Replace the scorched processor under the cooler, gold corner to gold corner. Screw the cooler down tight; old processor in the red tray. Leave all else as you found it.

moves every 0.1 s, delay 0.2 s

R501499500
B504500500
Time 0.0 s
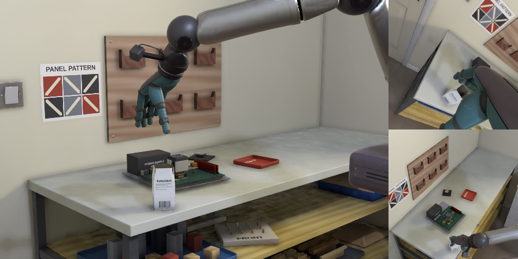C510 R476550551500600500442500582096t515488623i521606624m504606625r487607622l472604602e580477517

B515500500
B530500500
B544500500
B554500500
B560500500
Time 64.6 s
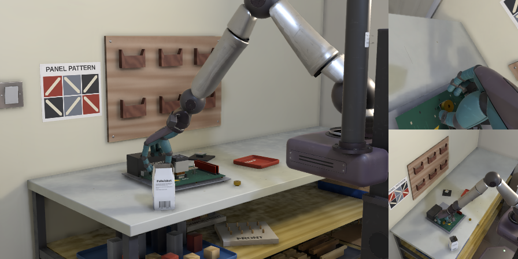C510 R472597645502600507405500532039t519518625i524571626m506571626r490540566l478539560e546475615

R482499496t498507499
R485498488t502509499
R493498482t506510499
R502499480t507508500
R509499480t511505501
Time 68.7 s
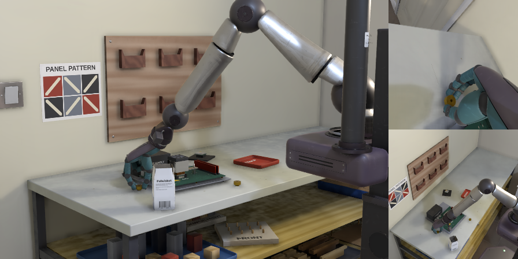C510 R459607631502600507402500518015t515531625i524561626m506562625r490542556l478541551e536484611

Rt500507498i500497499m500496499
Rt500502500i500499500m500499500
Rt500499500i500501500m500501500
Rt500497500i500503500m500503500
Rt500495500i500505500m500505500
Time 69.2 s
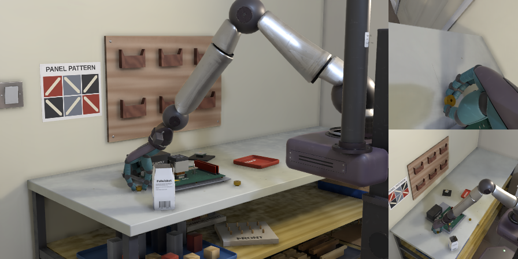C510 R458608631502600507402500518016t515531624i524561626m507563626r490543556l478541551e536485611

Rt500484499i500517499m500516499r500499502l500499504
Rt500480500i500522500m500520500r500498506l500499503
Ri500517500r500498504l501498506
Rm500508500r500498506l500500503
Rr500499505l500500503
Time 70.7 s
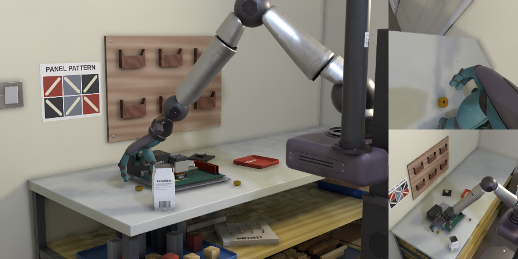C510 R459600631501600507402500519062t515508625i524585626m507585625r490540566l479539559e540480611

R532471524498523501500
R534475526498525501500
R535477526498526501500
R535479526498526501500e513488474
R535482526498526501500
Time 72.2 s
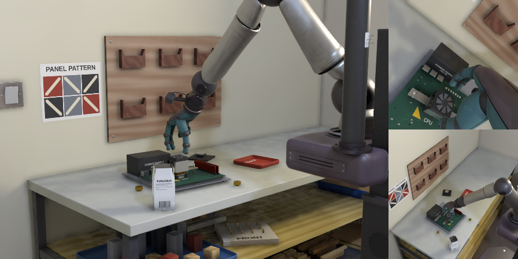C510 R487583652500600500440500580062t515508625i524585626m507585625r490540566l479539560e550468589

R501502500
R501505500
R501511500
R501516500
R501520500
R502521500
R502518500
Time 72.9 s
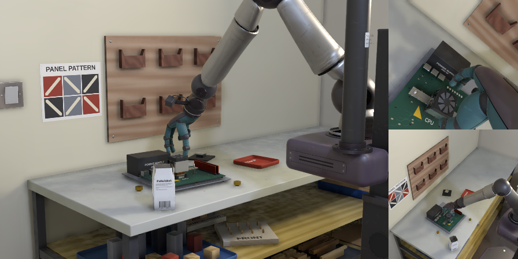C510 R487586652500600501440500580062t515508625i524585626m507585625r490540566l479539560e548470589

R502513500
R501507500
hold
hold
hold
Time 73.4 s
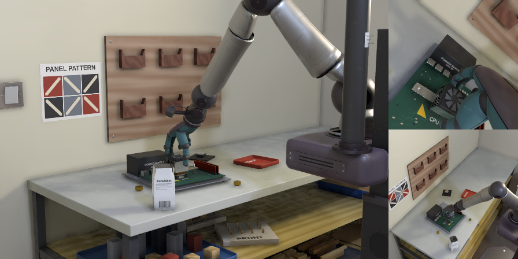C510 R487593653500600501440500580062t515508625i524585626m507585625r490540566l479539560e543474590

hold
Rt500504500i500496500m500495500
hold
Rt500504500i500496500m500495500
Rt500504500i500495500m500495500
Rt500504500i500495500m500495500
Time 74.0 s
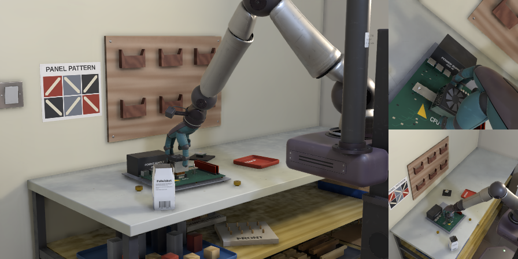C510 R487594653500600501440500580055t515511625i524582626m507581625r490540566l479539560e543474590

Rt500504500i500495500m500495500
Rt500504500i500494500m500495500
Rt500504500i500494500m500499500
Rt500501500i500499500m500499500
Rt501509499i499496499m500496499r500500499l500500499
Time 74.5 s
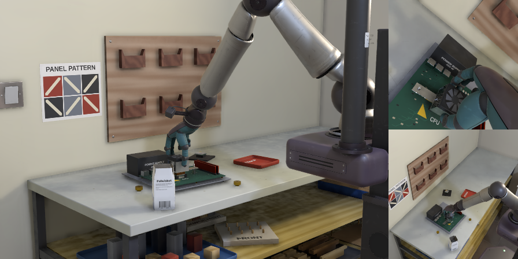C510 R487594653500600501440500580045t515515625i524575626m507575626r490540566l479539560e543474590

Rt501516497i499492498m499492497r500500497l501500497
Rt501521496i499490498m499490497
R502497499i499490498r500500497l501501497
R502493499t502521496i499488498m500489497r500500497l501501497
R502489500r500500497
R501485500r500500497l500500498
R499480499r500500497l500500498
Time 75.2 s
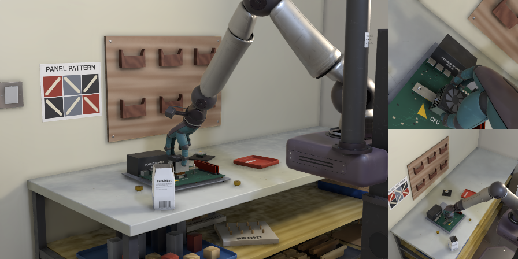C510 R487593653500600501440500580042t515517624i524574626m506574625r490540562l479540556e543474589

R495471498
R483469496
R466472493r500501498l500501499
R449480490
R438485488
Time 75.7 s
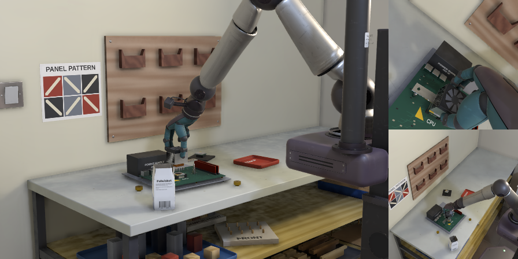C510 R486587652500600501440500580042t515517625i524574626m507574625r490540559l479540553e548470589

R433488487t501522495r499501499l500501499
R432489486
R432495486
R434505487r500502499
R439520488
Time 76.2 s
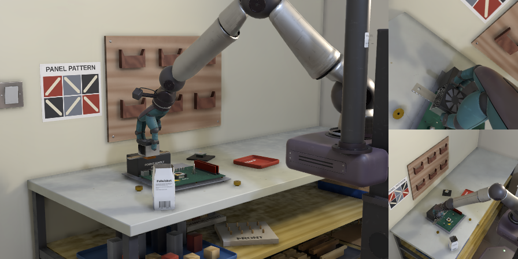C510 R461580648500600500440500580042t515517624i524574626m507574625r490541557l478541551e541477587

R446535489
R456543490
R468544493
R480537496
R490527498
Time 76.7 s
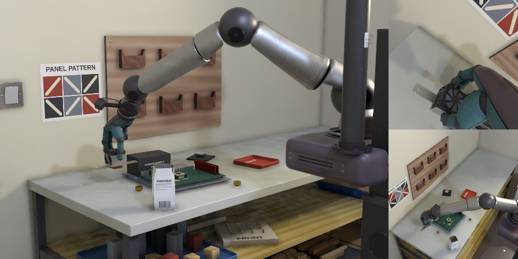C510 R439586644501600500440500580042t515517624i524574626m507574625r490543556l478542551e527495589

R497517499
R500511499
R501507500
hold
hold
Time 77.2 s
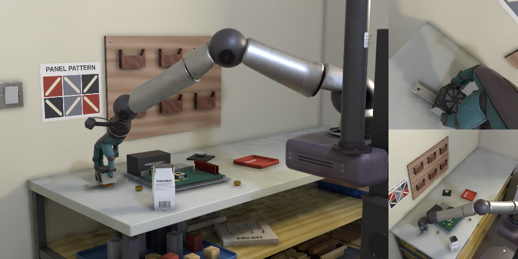C510 R432600642500600501440500580042t515517624i524574626m507574625r490543556l478542551e522506590

hold
R502500499t501516497i499492498m500492498
Rt500505500i500497500m500497500
R502500499t500499500i500501500m500501500
Rt500497500i500503500m500503500
Rt500495500i500505500m500505500
Rt501486499i500517499m500516499r500498504l500500503
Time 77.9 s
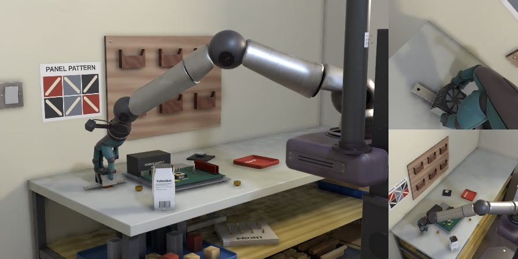C510 R432601642500600501440499580043t514516625i524574626m507574626r490543556l478542551e522507590

Rt501490500i500513500m500513500r500499503l500499503
Rm500508500r500498507l501498506
Ri500501500r500500504
Rt500501500r500500504l500500503
R501498500r500500502l500500502
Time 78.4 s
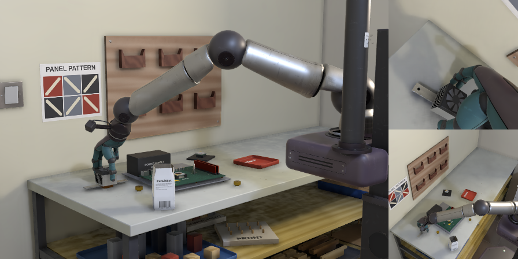C510 R432602642500600501440500580071t515504624i524590626m507589625r490541560l478540555e522507590

R501494500r500500502
R501489500
R502481500r500499501l500500501
R502476500r500499501
R502476499
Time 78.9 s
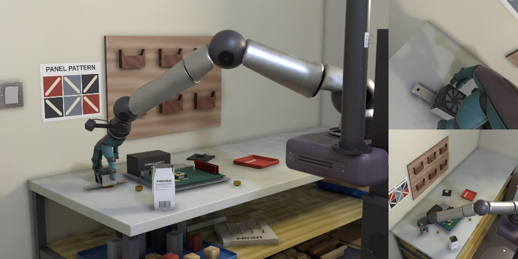C510 R432601642500600501440500580070t515504624i524589625m507589625r490541564l478540558e522506590

R502480499r500500501
R501487499
R501493500
hold
hold
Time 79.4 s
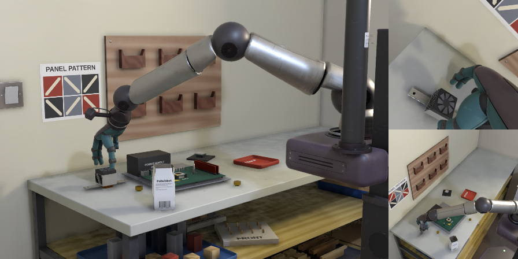C510 R432593642500600501440500580070t515504624i524589625m507589625r490540566l478540559e524502590

hold
Ri499501500m499499500
Rt500496500i498505500m499487497
Rt500490500i495511500m498466481
Rt500486499i493514499m499460463
Rt500488499i493510498m501470459
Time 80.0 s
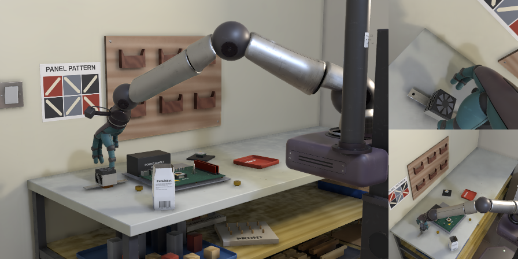C510 R432592642500600501440500580070t515502624i523593626m506581624r490540566l478540559e524502590

Rt500493499m501487472
hold
Ri500501500m500499494
Rm500500495
hold
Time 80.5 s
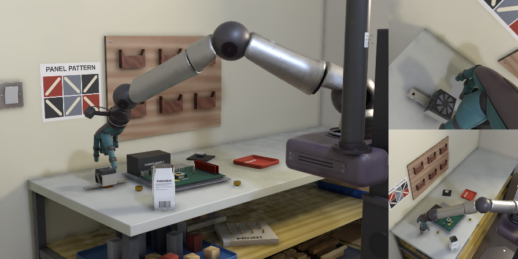C510 R432592642500600501440500580071t515488623i515605624m506543579r490540566l478540559e524502590

R504496500t500511501i500488502
R508492501i500488501
R519487503t500514501i500488501
R535485506t500512500
R551485509t500512500i500492499
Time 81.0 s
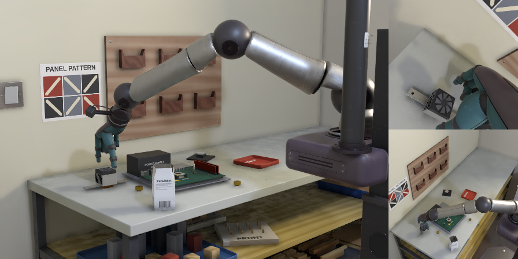C510 R433591642500600501440500580055t515498624i515593627m506543574r490540566l478540559e525501590

R563486511t500512500i500490500
R569488512t500510500i500490500
R572490512t500503500i500495500
R572497512t500502500i500495500
R571508512t500497500i500499500
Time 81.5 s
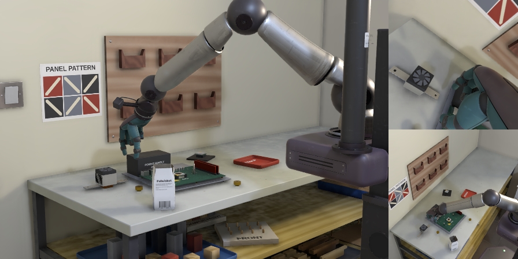C510 R453586646499600501440499580032t515515625i515580626m506543574r490540566l478540559e534486587

R568519512t500504499i500494499m500500499r500500499
R562526511t500502500i500498500m501500500r500499500
R551526509t500507499i500492499m500500499r500500499
R535523506t500501500i500501500m500500501r500500501
R521517503
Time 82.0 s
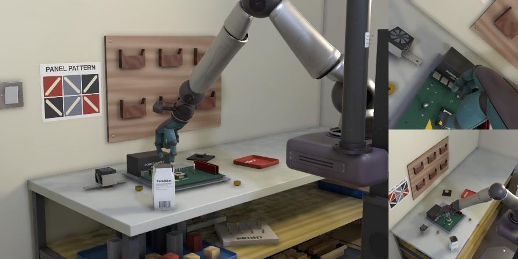C510 R480591651500600501440499580027t515517624i515575625m506543574r490540566l478540559e542475588

hold
hold
Rt500499500
hold
hold
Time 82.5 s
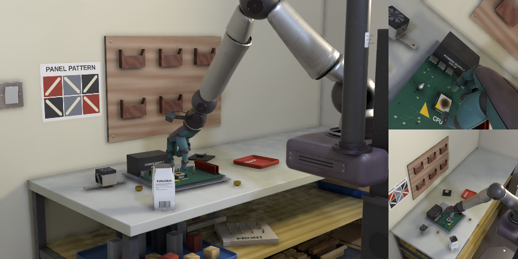C510 R487596652500600501440499580026t515518624i515576625m506543575r490540567l478540559e541476589

R501502500
R502505500
R502511500
R502515499
R501515499
R501512499
R501507500
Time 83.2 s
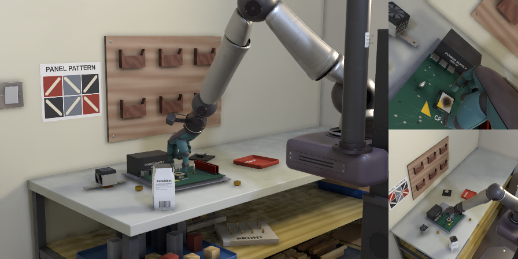C510 R487599652500600501440500580027t515518624i515576625m506543575r490540567l478540559e539478589

hold
hold
hold
hold
Rt500505500i500496500
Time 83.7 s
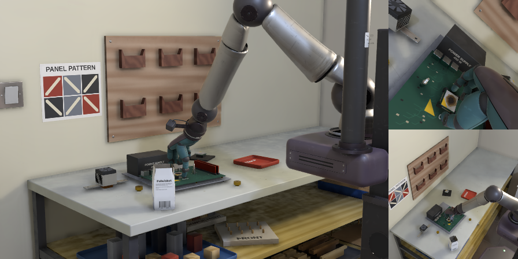C510 R487603652500600501440500580027t515518624i515576625m506543575r490540567l478540559e537481589

hold
Ri500496500
Rt500503500i500496500
Rt500503500i499496500
Rt500503500i499496500
Rt500503500i500501500
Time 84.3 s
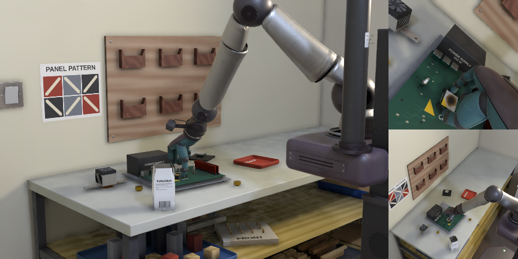C510 R487603652500600501440500580019t515523624i516571625m506543575r490540567l478540559e537481589

Rt500502500i500497500r500500499
Rt500506499i501493499m500500498r500500498l501500499
Rt501509498i502487497m500500497r500500497l501500497
R501497500t501510498m500500497r500500497
R501494500t501512497i501488497m500500497r500500497
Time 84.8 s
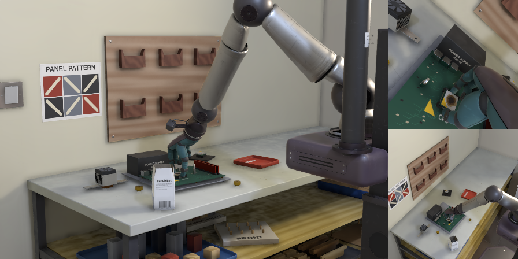C510 R487603652500600501440500580017t515524624i515570626m506543573r490540565l479540559e537481589

R501489499m500500497r500500497l501500498
R502484499m500500497r500500497l501500498
R505477503500502499500m500500497r500500497l500500498
R512469509501504498500m500500497r500500497l500500498
R522468519502508497500
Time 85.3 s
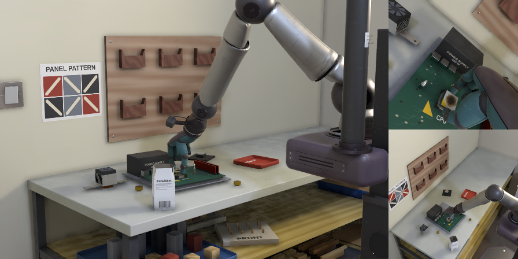C510 R487600652500600501440499580016t515525624i515568625m506543569r490540561l479540555e539479589

R534473530503512495500m500500497r500501498l500501498
R543483538504515494500
R548492543504517492500
R550499545504517492500m500501498r499501499l500501499
R550503546504517491500
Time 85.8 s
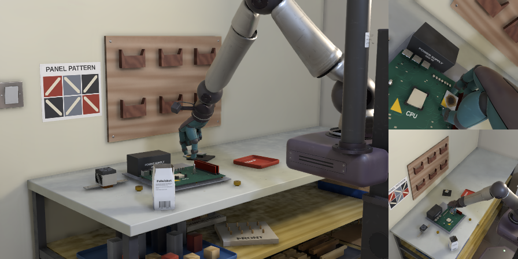C510 R498590662506600503451500587016t515525624i515568625m506543564r491541558l479541552e544473588

R550505546504517491500
R550505546503518491500m500501500r500501499
R550505546503518491500
R551506547502518491500
R551506547502517491500
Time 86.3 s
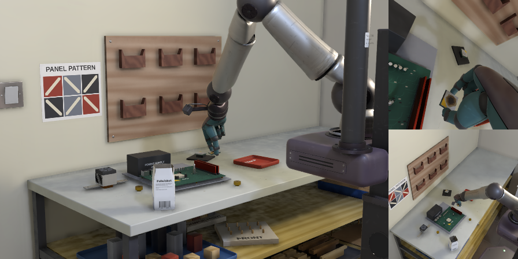C510 R518591680519598505473500596017t515525624i515568625m506545563r490542557l478542551e540478591

R551506547502517491500
R551506547501517491500
R550507547501518491500e490523540
R548507545500517491500e493524543
R545509542500516492500
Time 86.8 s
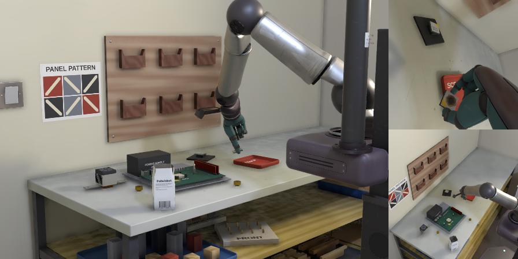C510 R538594699532595501497500600017t515525624i515568625m506545563r490542556l478542551e534486603

R537510534500513493500
R527512523500509495500
R516510513
hold
hold
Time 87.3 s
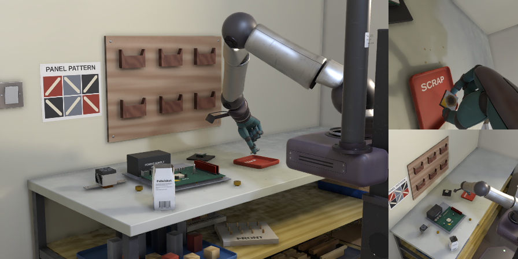C510 R553598713541591494516500599017t515525624i515568625m506545563r490542556l478542551e532495618

hold
R501500500
Rt500511498r500501499
hold
hold
R501502500
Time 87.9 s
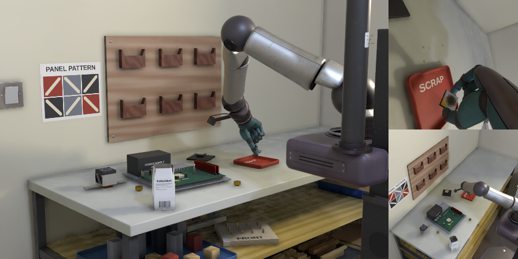C510 R554599714541591493517500599017t515525624i515568625m506545563r490542556l478542551e531497620

R501507500
R501514500
R501519500
R501518500
R501514500
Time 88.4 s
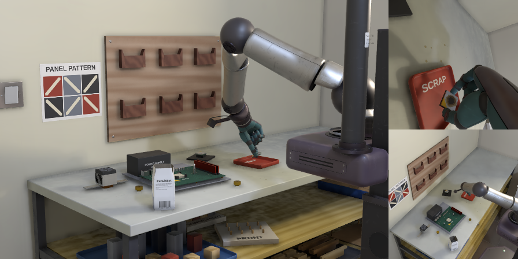C510 R554602714541591493517500599017t515525624i515568625m506545563r490543556l478542551e531498620

R501508500
hold
hold
hold
Rt500509498i501492498
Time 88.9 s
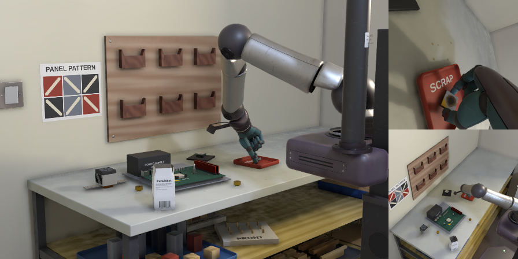C510 R554606714541591493517500599017t515525624i515568625m506545563r490543556l478542551e529502621

Rt500503500i500497500
Rt500499500i500501500
Rt500497500i500503500
Rt500495500i500505500
Rt500492500i500508500m500499505r500498504l500499501
Rt500495500i500505500m500500506r500499504l500498505
Rm500500506r500498507l500499504
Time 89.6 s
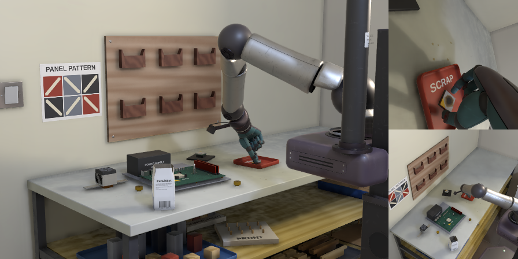C510 R554606714541591493517500599024t514520625i515573625m506545563r490543556l478542551e529502621

Rm500500506l500499503
Rm500499505r500500504l500500502
Rr500500502
R502495500r500500502l501500502
R500488500500501501500m500500501r500500502
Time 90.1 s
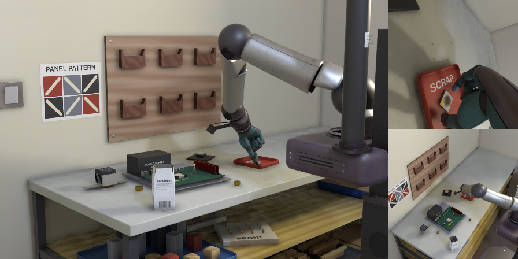C510 R554606714541591493517500599029t514516624i515577625m506544572r490540563l478540556e529502621

R494479504500503502500r500500502l500500502
R484473508501506505500l500500502
R471476516502510508500
R460482522503513511500
R453489525503516512500
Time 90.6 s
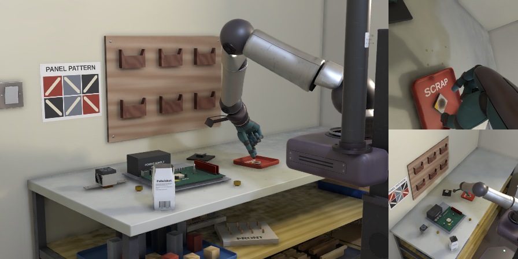C510 R551600716538592492521500598029t514516624i515577625m506544574r490540566l478540559e530499621

R450492527504517513500
R448493527505518513500
R448494527506518513500
R447495526507518513500
R448495526507518513500
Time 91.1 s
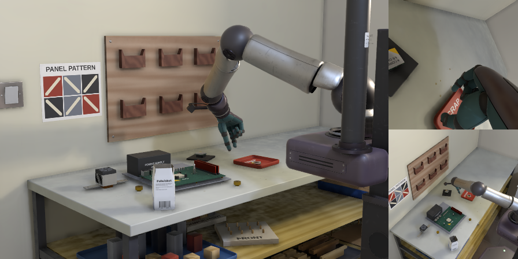C510 R531596726521597491542500591029t514516624i515577625m506544574r490540566l478540560e531503627

R451497524507516512500
R456500521507515511500
R468504515506511508500
R480507509504507505500
R491506504
